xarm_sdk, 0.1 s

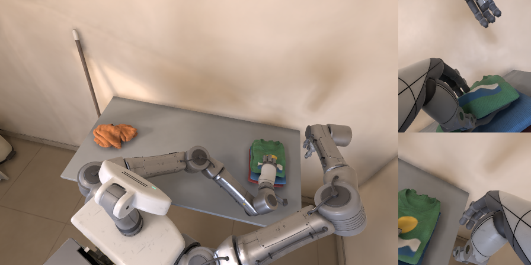R 764 -328 202, -19 6 -98, 95 24 -17, 43, tips 14 21 134, 25 80 135, 7 80 135, -11 80 132. L 675 -215 74, 65 27 -71, -65 -27 -71, 42, tips 14 -21 135, 25 -79 135, 7 -79 136, -11 -80 131. Base. Camera -16 -277 1104, 51 35 -79, 58 -82 1
right.set_servo_cartesian([764.1, -327.6, 202.2, -169.9, -5.9, 103.2])
right.set_gripper_position(350)
right.move_thumb(13.7, 21.1, 134.2)
right.move_index(25.1, 79.9, 135.4)
right.move_middle(6.6, 80.0, 135.5)
right.move_ring(-11.3, 80.4, 131.6)
left.set_servo_cartesian([674.6, -215.0, 74.1, -134.9, 0.0, -67.4])
left.set_gripper_position(341)
left.move_thumb(13.7, -21.5, 134.6)
left.move_index(24.7, -79.0, 135.2)
left.move_middle(6.5, -79.4, 135.6)
left.move_ring(-11.1, -79.7, 131.4)
base.move(0.0, 0.0, 0.0)

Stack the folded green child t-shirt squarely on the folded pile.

right.set_servo_cartesian([764.1, -327.6, 202.3, -169.9, -5.9, 103.2])
right.set_gripper_position(349)
right.move_thumb(14.0, 20.8, 134.2)
right.move_index(25.1, 79.9, 135.3)
right.move_middle(6.6, 80.0, 135.4)
right.move_ring(-11.2, 79.9, 131.5)
left.set_servo_cartesian([674.9, -214.6, 73.0, -136.0, 0.0, -67.7])
left.set_gripper_position(366)
left.move_thumb(13.3, -19.5, 134.7)
left.move_index(24.8, -79.2, 135.2)
left.move_middle(6.5, -79.7, 135.4)
left.move_ring(-11.1, -79.7, 131.3)
base.move(0.2, -0.1, 0.0)
